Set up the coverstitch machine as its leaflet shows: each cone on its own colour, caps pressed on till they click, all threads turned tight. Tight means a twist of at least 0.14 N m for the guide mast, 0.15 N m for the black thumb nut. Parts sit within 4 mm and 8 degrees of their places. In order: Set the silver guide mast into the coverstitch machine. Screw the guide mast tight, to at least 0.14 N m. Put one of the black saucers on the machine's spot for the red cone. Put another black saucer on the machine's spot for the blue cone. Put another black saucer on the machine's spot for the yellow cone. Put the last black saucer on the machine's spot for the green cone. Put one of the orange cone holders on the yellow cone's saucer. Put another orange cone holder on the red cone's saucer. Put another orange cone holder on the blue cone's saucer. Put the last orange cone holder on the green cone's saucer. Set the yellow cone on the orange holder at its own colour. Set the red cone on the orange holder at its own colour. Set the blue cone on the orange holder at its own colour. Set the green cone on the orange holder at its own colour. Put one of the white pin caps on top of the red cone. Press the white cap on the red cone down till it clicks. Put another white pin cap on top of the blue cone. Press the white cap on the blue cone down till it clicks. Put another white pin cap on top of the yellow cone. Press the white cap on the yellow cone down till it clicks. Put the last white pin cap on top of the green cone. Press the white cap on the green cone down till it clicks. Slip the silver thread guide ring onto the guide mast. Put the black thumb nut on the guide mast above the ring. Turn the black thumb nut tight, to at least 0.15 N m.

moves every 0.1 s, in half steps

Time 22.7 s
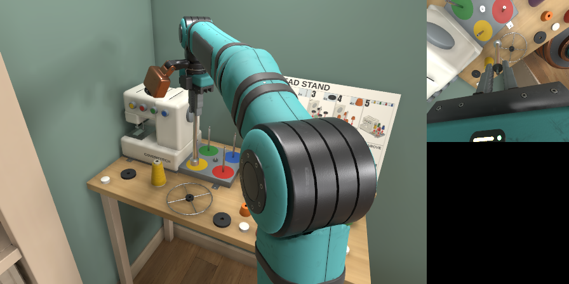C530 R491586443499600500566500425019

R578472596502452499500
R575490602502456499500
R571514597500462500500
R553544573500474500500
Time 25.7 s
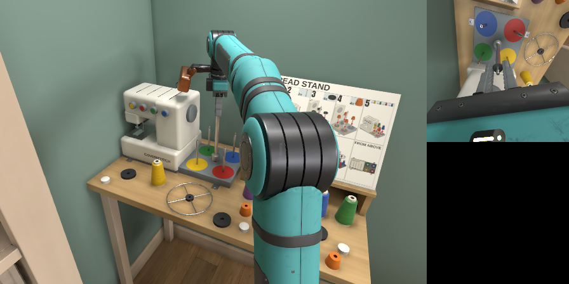C530 R509598467500600500492500400019

R503500497500630500500
R502500496500630500500
R500500497500630500500
R500500497500628500500
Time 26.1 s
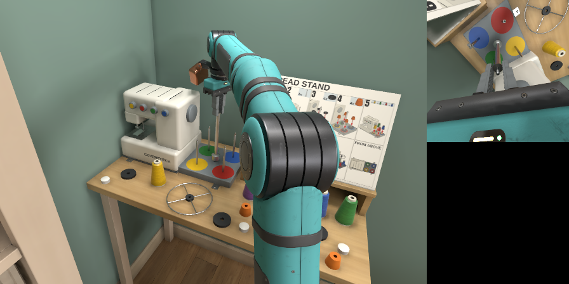C530 R509598467500600500425500434019

R500500497500628500500
R500500497500628500500
R502500496500628500500
R500500497500628500500
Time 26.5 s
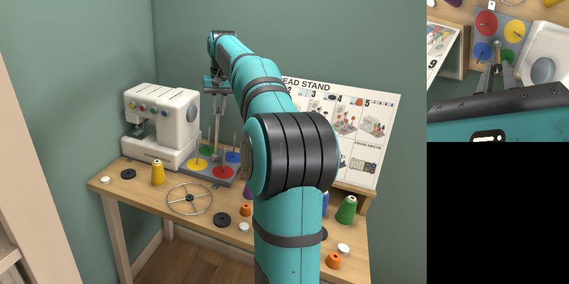C530 R509598467499600500400499503019

R500500497499628498500
R502500499499622498500
R503500497499588498500
hold
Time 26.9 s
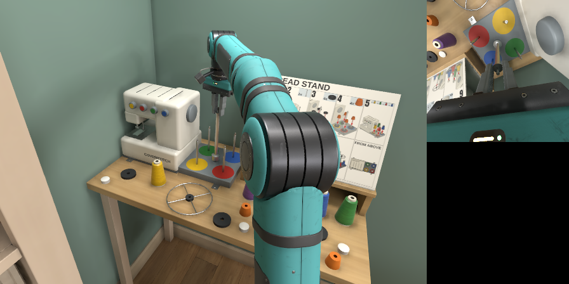C530 R509598467499600500425499566019

hold
R500500497
hold
R500500497500500500510
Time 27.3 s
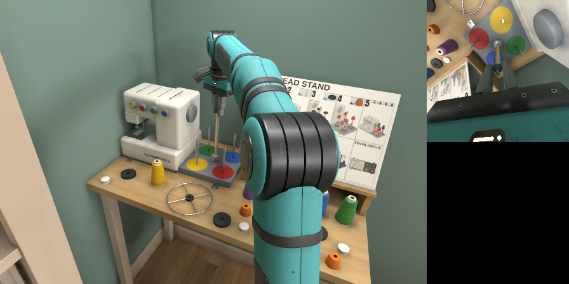C530 R509598467500600500430500571019

R500500497500500500509
hold
hold
R502496496500494500500
R503496497500454500500
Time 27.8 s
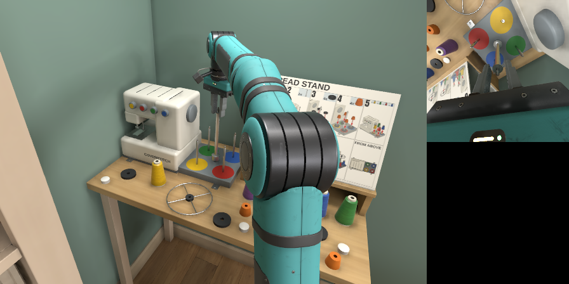C530 R508598467500600500429500571028

R503496497500410500500
R502496499500376500500
R500498497500364500500
R500498497500360500500
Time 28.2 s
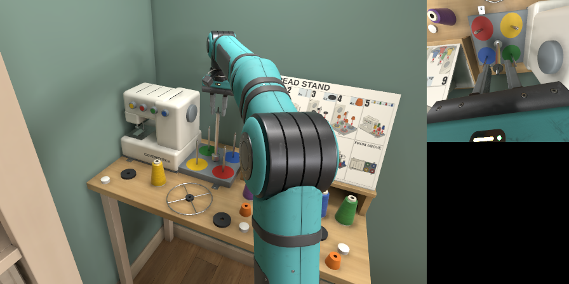C530 R509598467500600500401500517028

R500496497501360502500
R502496496501360502500
R502496496501360502500
R502498496500360500500
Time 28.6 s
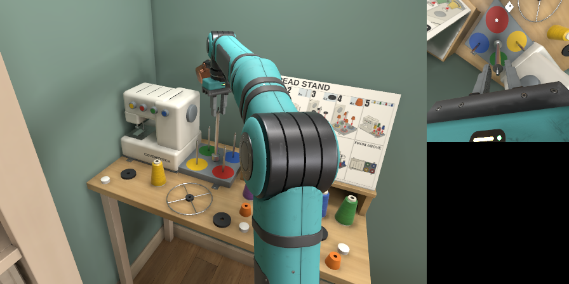C530 R509598467500600500422500438028

R502496499500360500500
R502496499500360500500
R502496499500360500500
R500498497500360500500
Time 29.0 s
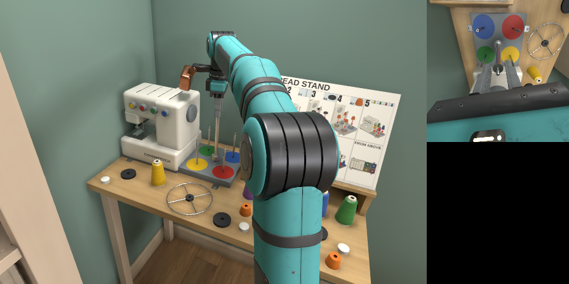C530 R509598467500600500493500400028

R500498497498360501500
R500498497498360501500
R502496499500360500500
R502496499500360500500
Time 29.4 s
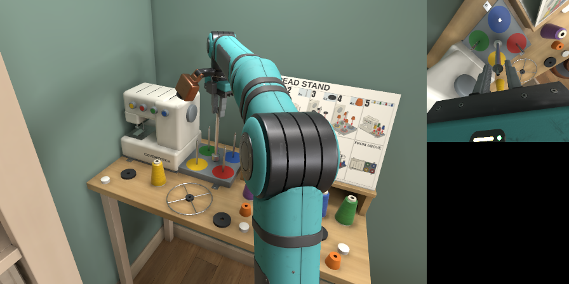C530 R509599467500600500570500428028

R500496497500366500500
R500496497500406500500
R502496496500450500500
hold
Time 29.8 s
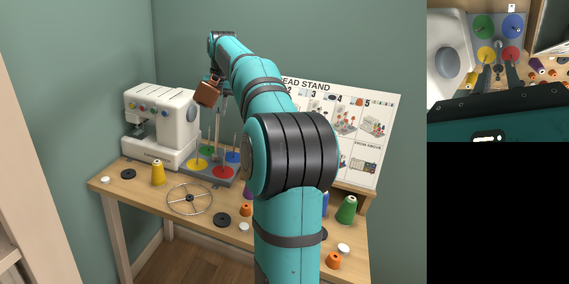C530 R508598467500600500598500482028

hold
hold
R502496499500502500472
hold
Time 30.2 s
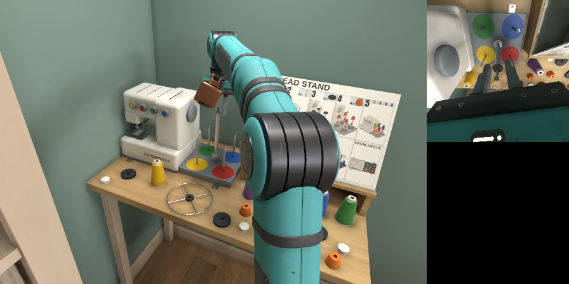C530 R509598467500600500599500483022

hold
hold
R500496497500508500500
R500496497500546500500
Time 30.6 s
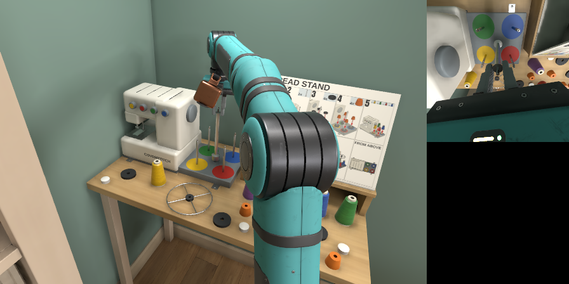C530 R509598467500600500598500480019

R500498497500590500500
R502498499500624500500
R502498499500636500500
R502498499500640500500
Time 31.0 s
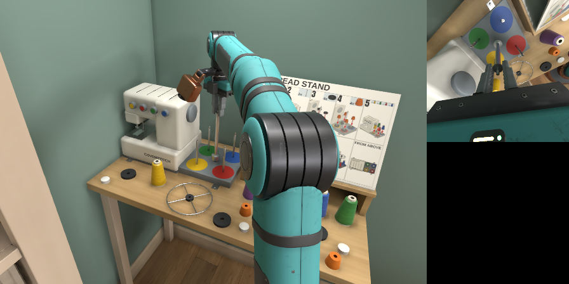C530 R509598467500600500562500421019

R502498496500640500500
R502498496500640500500
R502498496500640500500
R502498499500640500500
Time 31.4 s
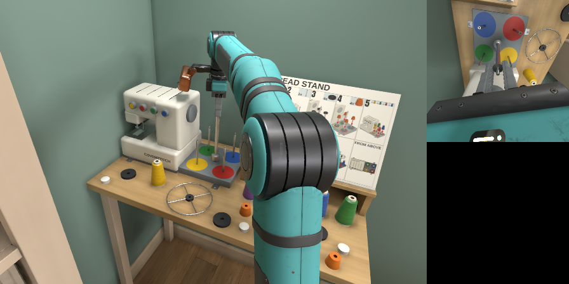C530 R509598467500600500483500401019

R502498499500640500500
R500498497500640500500
R502498496500640500500
R502498496500640500500
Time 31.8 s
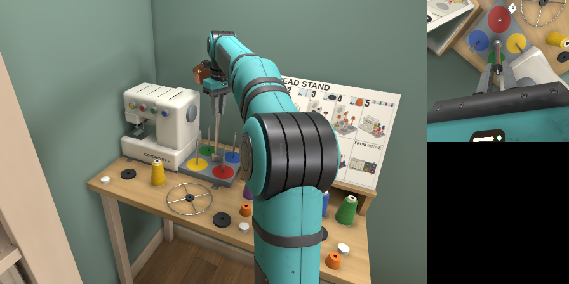C530 R509598467500600500416500446019

R500498497500640500500
R500498497499640498500
R500498497499640498500
R500498497500640500500
